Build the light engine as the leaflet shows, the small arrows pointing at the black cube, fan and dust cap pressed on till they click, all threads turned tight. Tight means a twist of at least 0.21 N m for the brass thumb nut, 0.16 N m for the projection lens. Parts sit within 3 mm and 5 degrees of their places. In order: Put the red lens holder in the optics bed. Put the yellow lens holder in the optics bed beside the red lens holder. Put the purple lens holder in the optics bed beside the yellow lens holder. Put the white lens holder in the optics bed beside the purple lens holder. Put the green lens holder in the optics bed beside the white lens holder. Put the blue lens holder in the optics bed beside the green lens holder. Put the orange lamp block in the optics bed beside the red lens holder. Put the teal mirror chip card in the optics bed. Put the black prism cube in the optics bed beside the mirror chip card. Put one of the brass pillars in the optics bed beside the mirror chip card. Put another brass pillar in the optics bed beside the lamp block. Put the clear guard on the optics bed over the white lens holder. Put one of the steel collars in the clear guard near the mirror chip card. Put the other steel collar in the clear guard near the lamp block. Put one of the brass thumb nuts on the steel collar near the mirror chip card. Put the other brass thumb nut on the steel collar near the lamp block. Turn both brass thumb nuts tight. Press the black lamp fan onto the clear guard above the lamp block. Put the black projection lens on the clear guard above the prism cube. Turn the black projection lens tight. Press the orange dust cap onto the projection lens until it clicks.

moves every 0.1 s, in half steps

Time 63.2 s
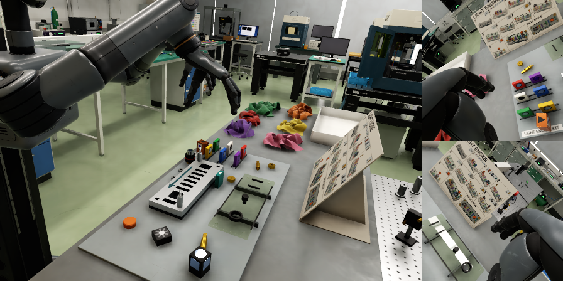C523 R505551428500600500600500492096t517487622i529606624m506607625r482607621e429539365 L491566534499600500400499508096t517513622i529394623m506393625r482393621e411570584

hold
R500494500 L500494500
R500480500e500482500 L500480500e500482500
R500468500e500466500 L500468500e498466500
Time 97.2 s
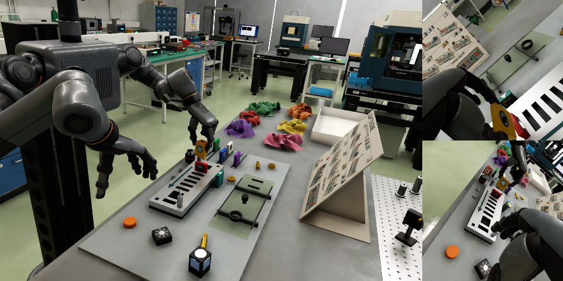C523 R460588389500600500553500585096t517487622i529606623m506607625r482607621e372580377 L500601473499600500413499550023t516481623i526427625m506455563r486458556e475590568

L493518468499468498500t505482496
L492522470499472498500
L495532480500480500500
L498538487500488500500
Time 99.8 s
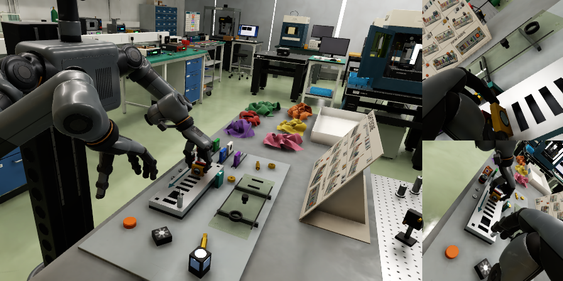C523 R460588389500600500553500585096t517487622i529606623m506607625r482607621e372580377 L499618466500600501404500528024t517481623i526427625m506455563r486458556e473596559

Lt500501500i500499500
Lt500501500i500499500
Lt500502500i500498500
Lt500502500i500498500
Lt500506500i500495500m500500502r500501502
Li500495500m500501505r500501505
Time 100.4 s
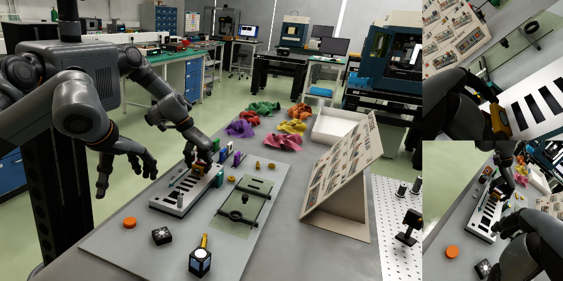C523 R460588389500600500553500585096t517487622i529606623m506607625r482607621e372580377 L499618466500600501404500528029t516485623i526423625m506455564r486458556e473596559

Lm500502507r500500506
Li500498500m500501507r500501505
Lm500500506r500501505
Li500499500m500499504r500501504
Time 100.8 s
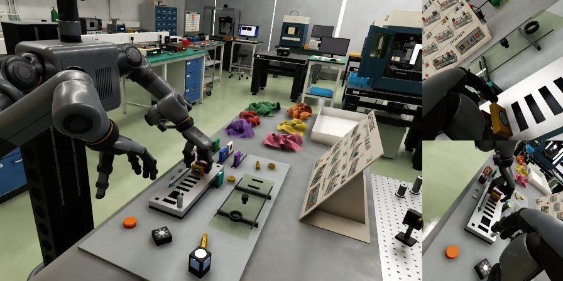C523 R460588389500600500553500585096t517487622i529606623m506607625r482607621e372580377 L499618466500600501404500528035t516489623i527419625m506457572r487459563e473596559

Lr500501503
Lr500500502
Lm500500501
L500498500
L500488500e508492498
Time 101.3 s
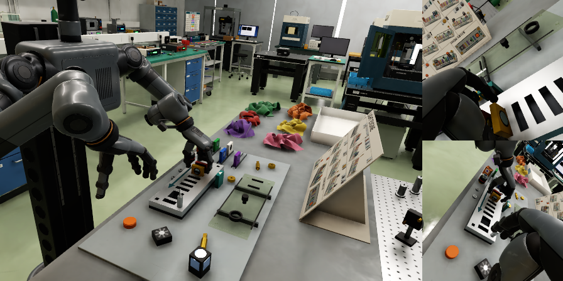C523 R460588389500600500553500585096t517487622i529606623m506607625r482607621e372580377 L499618466500600501404500528035t516489623i527419625m506456575r487460567e473596559

L501476502
L504468504500506500500
L509468509500512500500
L517474516500522500500
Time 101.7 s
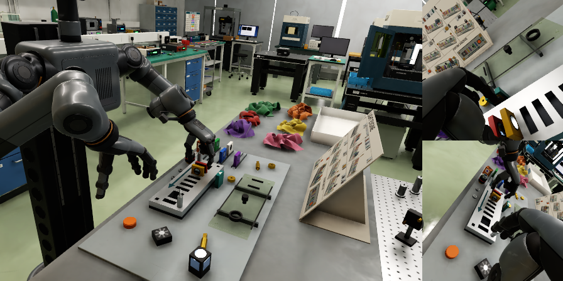C523 R460588389500600500553500585096t517487622i529606623m506607625r482607621e372580377 L500612467501600501406500534035t516489623i527419625m506456575r487460567e475594560

L523484524500528500500
L527492527500534500500
L529494528501536502500
L529494528499536503500
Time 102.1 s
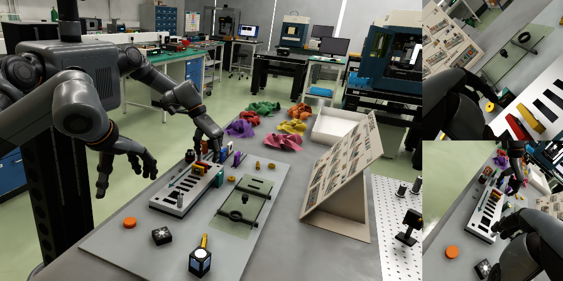C523 R460588389500600500553500585096t517487622i529606623m506607625r482607621e372580377 L506610472501600502416499554035t516489623i527419625m506456575r487460567e474589571

L529494526498534501500
L527496527500534500500
L528498529500536500500
L529502528498536501500
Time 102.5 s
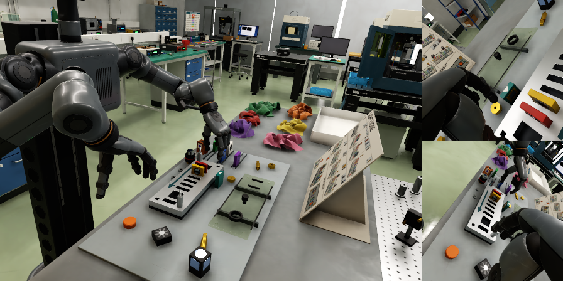C523 R460588389500600500553500585096t517487622i529606623m506607625r482607621e372580377 L512609478500600501435499576035t516489623i527419625m506456575r487459567e472583580

L529504528498534501500
L529506528500534500500e496466529
L529506528500536500500
L529506528500536500500
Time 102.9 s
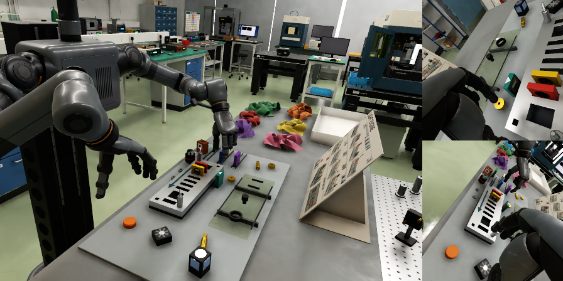C523 R460588389500600500553500585096t517487622i529606623m506607625r482607621e372580377 L519610484500600501458500591035t516489623i527419625m506456575r487459567e472576586

L529506528500536500500
L531506527500536500500
L529506528500534500500
L529506528500534500500
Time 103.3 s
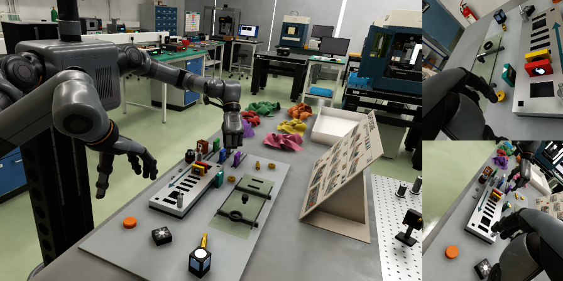C523 R460588389500600500553500585096t517487622i529606623m506607625r482607621e372580377 L525612490501600500483500598035t516489623i527419625m506456575r487459567e472572587

L529504526501536502500
L529506526501536502500
L529506526500536500500
L529506526500536500500
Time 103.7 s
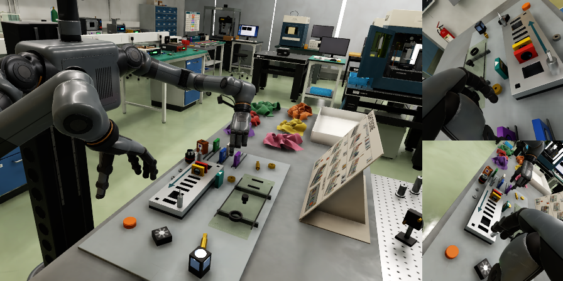C523 R460588389500600500553500585096t517487622i529606623m506607625r482607621e372580377 L530613495500600500506500600035t516489623i527419625m506456575r487459567e475572584

L526506525500534500500
L522504522500528500500
L517504516500520500500
L509502509500510500500
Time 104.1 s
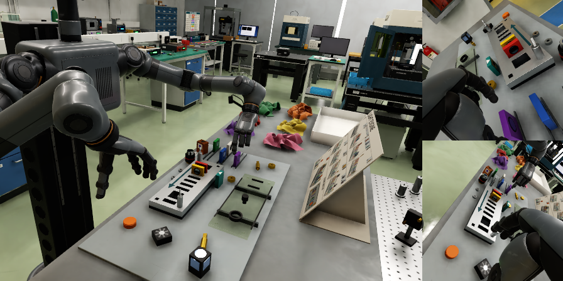C523 R460588389500600500553500585096t517487622i529606623m506607625r482607621e372580377 L536614500500600499528501596035t516489623i527419625m506456575r487459567e479572580

hold
L500498500
hold
L500500500
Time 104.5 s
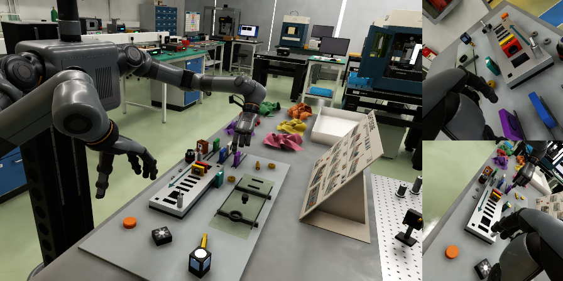C523 R460588389500600500553500585096t517487622i529606623m506607625r482607621e372580377 L536614500500600499528501596035t516489623i527419625m506456575r487459567e479572579

L500508500
L500516500
L500524500501500502500
L500526500t501497500i500503500
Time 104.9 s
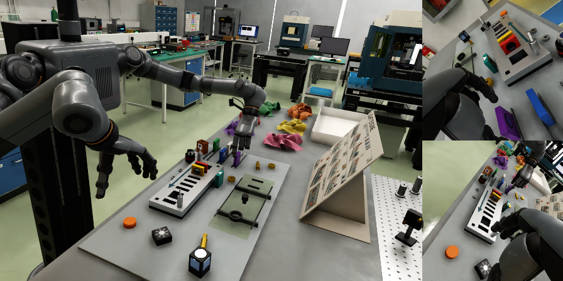C523 R460588389500600500553500585096t517487622i529606623m506607625r482607621e372580377 L536617500499600500528501596035t516489623i527419625m506456575r487459567e479573579

L500524500
L500518500t501491499i499509499m500500498r500500498
Lt500499500i500501500m500501500r500501500
L500502500m500500501
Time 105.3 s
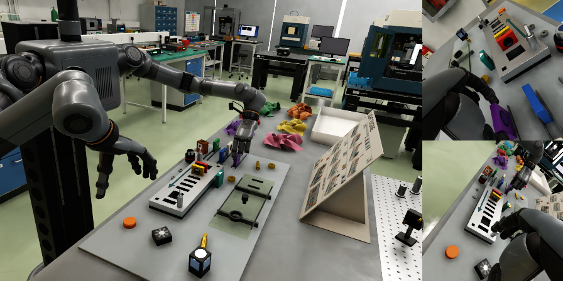C523 R460588389500600500553500585096t517487622i529606623m506607625r482607621e372580377 L536621500499600500528500596028t517484623i526424625m506457574r487460566e478574578

Lt500499501i500499501m500500501r500500501
Lt500496500i500499500
Lt500495500
Lt500495500
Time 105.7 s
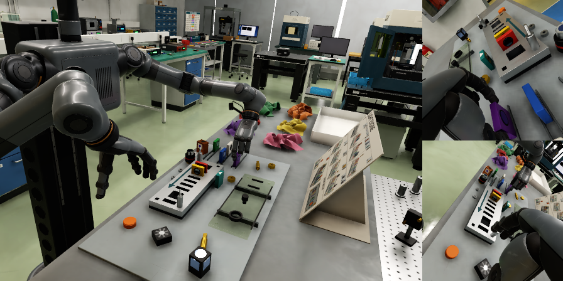C523 R460588389500600500553500585096t517487622i529606623m506607625r482607621e372580377 L536621500499600500528500596026t517482624i526422625m506456575r487460567e478574578

Lt500496500
Lt500496500
Li500505500
Lt501491498i499512498m500500497r500500498
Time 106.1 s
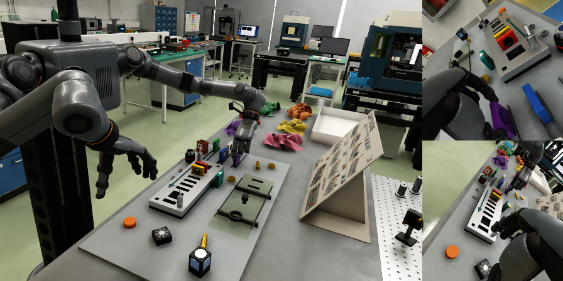C523 R460588389500600500553500585096t517487622i529606623m506607625r482607621e372580377 L536621500499600500528500596023t517479624i526423625m506456575r487460567e478574578

Lt501485497i498518497r500500497
Lt502483496i499517497m500500497
Lt502482496i498518497m500500497r500500497
Lt503481496i499518496m500500497r500500497
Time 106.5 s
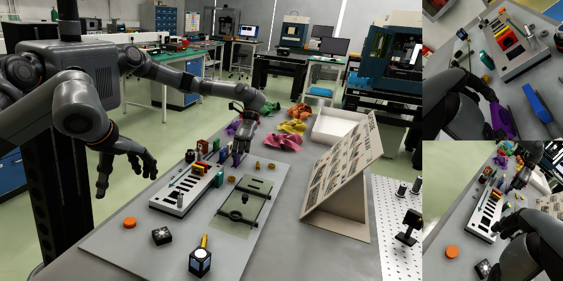C523 R460588389500600500553500585096t517487622i529606623m506607625r482607621e372580377 L536621500499600500528500596022t516478623i526425625m506456571r487460563e478574578

Lm500500497
Lm500500497r500500497
hold
L500498500m500500497r500499497
L499490498500498500500
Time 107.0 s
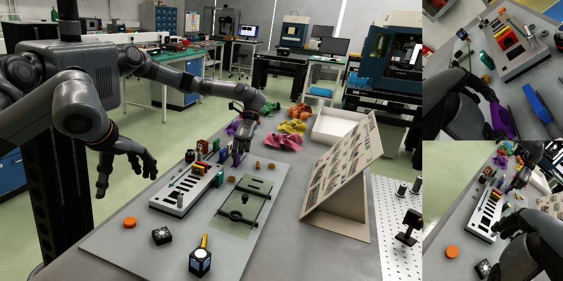C523 R460588389500600500553500585096t517487622i529606623m506607625r482607621e372580377 L536621500499600500528500596022t516478623i526425625m506456567r487459559e478574578

L496480497500496500500m500500497r500499498
L489472492500490500500
L482472482500482500500
L476476474500472500500m500499499r500499499
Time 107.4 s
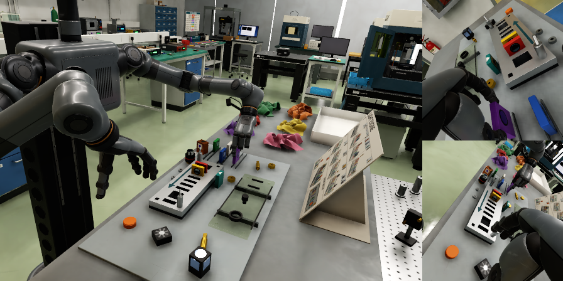C523 R460588389500600500553500585096t517487622i529606623m506607625r482607621e372580377 L534616498499600500521500598022t515478623i526425625m506456564r487458557e478573580

L472480471500466500500
L468482471500466500500
L469482469500466500500
L469484469500464500500
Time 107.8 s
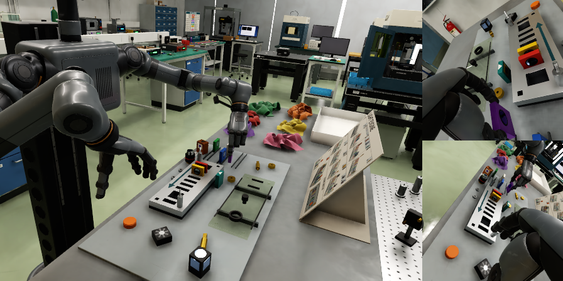C523 R460588389500600500553500585096t517487622i529606623m506607625r482607621e372580377 L528612491499600500495500600022t515478623i526425625m506455563r486458557e475572585

L468484467500464500500
L469484469500464500500t505481496
L469484469499464498500
L469486469499466498500e502500499
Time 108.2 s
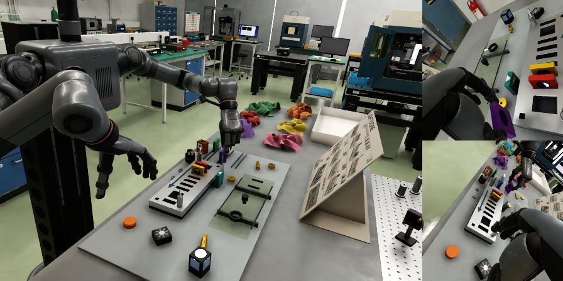C523 R460588389500600500553500585096t517487622i529606623m506607625r482607621e372580377 L521608484499600501468499595022t516478624i526425625m506455563r486458557e474572586

L469484469500466500500e506506490
L469484469500464500500
L469486469500464500500
L469486469500464500500
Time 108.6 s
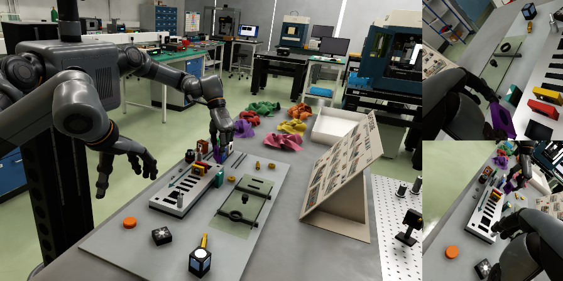C523 R460588389500600500553500585096t517487622i529606623m506607625r482607621e372580377 L514605478499600501445499583022t517479624i526425625m506455563r486458557e475575583

L469486469500464500500
L469488469500464500500
L469492469500466500500
L469496469500466500500
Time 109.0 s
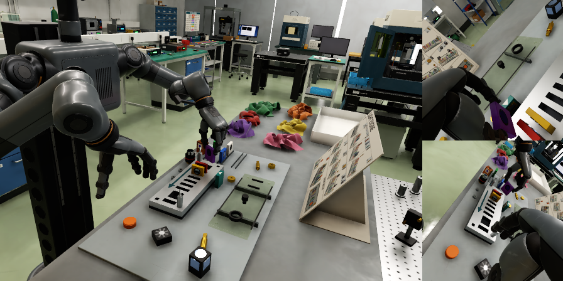C523 R460588389500600500553500585096t517487622i529606623m506607625r482607621e372580377 L507603471499600500425499566022t517479624i526425625m506455563r486458557e478580574

L469498469500464500500
L468500467500464500500
L469502469500466500500
L471506472500468500500
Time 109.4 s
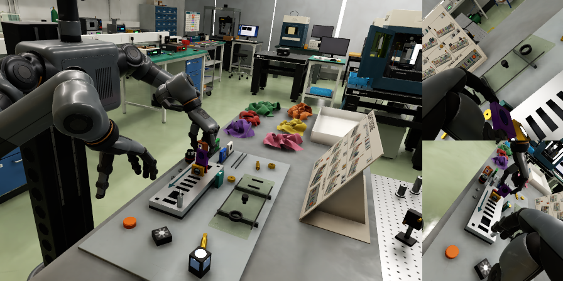C523 R460588389500600500553500585096t517487622i529606623m506607625r482607621e372580377 L501603464499600500410499544022t517479624i526425625m506455563r486458557e481585561

L474514475502470499500
L481528480502480499500
R500500500 L488536488500488500500
L494536496e494508501
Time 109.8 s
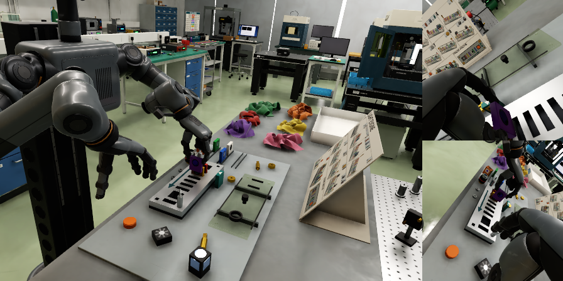C523 R460588389500600500553500585096t517487622i529606623m506607625r482607621e372580377 L497608460500600500404500528022t517479624i526425625m506455563r486458557e480589553

L498530501e496502506
L501516502500500500500
hold
hold
hold
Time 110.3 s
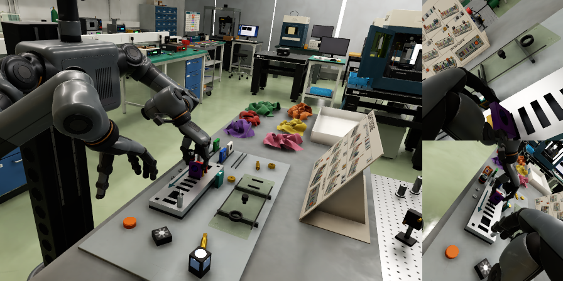C523 R460588389500600500553500585096t517487622i529606623m506607625r482607621e372580377 L496612460499600500404499528022t517479624i526425625m506455563r486458557e480589554

L500500500
hold
L497502499499498498500
L496502500499496498500
L496502500499496498500
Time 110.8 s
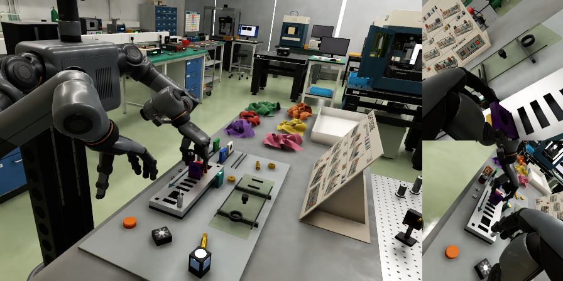C523 R460588389500600500553500585096t517487622i529606623m506607625r482607621e372580377 L496612460500600500403500526022t517479624i526425625m506455563r486458557e480589554

L496502500
hold
hold
hold
L500502500502498499500
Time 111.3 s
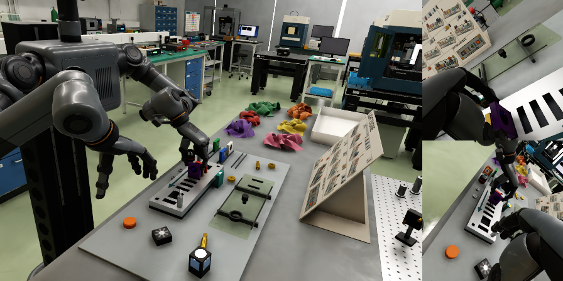C523 R460588389500600500553500585096t517487622i529606623m506607625r482607621e372580377 L496613460501600500403501525022t517479624i526425625m506455563r486458557e479590554

L500504500
L500506500
L500508500
L500508500
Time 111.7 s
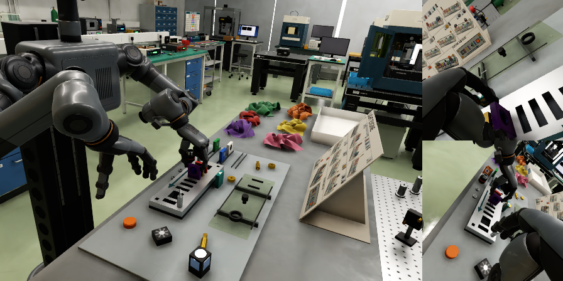C523 R460588389500600500553500585096t517487622i529606623m506607625r482607621e372580377 L496614460501600501403501525022t517479624i526425625m506455563r486458557e479590553

hold
L500502500
hold
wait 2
L501506502
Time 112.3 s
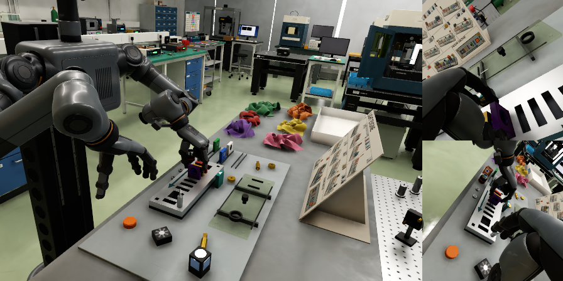C523 R460588389500600500553500585096t517487622i529606623m506607625r482607621e372580377 L496615460501600500403501525022t517479624i526425625m506455563r486458557e479590554

L500512500
L500516500
L498514501t503486497i499514497
L498510501t501495499i500505499
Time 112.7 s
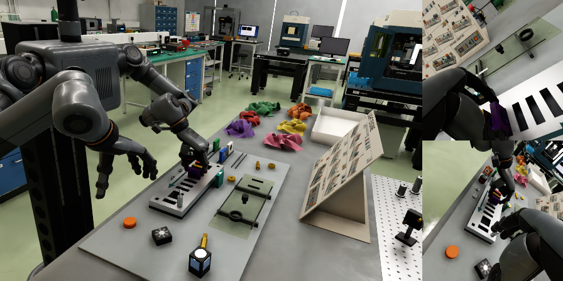C523 R460588389500600500553500585096t517487622i529606623m506607625r482607621e372580377 L496618460501600500403501524022t517479624i526425625m506455563r486458557e478591554

Lt500501500i500499500
Lt500501500i500499500
Lt500502500i500498500
Lt500502500i500498500
Lt500507500i500495500m500500502r500501502
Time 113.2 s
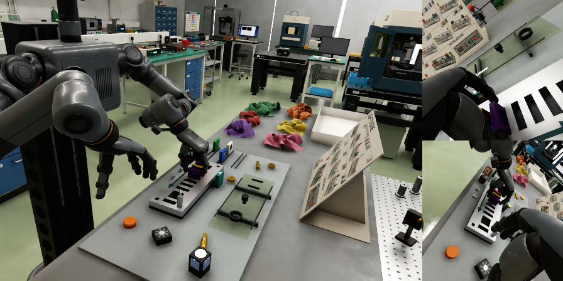C523 R460588389500600500553500585096t517487622i529606623m506607625r482607621e372580377 L496618460501600500403501525027t516482624i526421625m506455563r486458557e478591554

Lt500508500i500495500m500501506r500501505
Li500497500m500502507r500501505
Li500501500m500501507r500501506
Li500501500m500500506r500501505
